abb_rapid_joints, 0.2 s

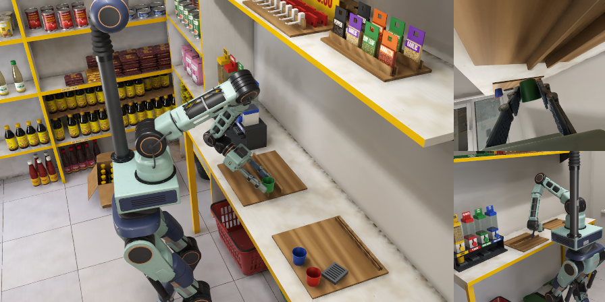R joints 4 61 39 134 71 -98 -3, 441 -18 80, 56 -69 -45, 78 63 0, 43. Torso joints 374. Base. Camera -9 -1430 1226, 17 81 -56, 97 -23 -3
MoveAbsJ [4.3,61.4,39.0,134.0,71.2,-97.7,-3.4], vmax, fine, tool0;
g_MoveTo 42.6;
Set_torso [374.3];
Set_base [0.0,0.0,0.0];

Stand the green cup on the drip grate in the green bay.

MoveAbsJ [-3.4,61.7,39.3,133.5,72.7,-98.0,-2.8], vmax, fine, tool0;
g_MoveTo 40.9;
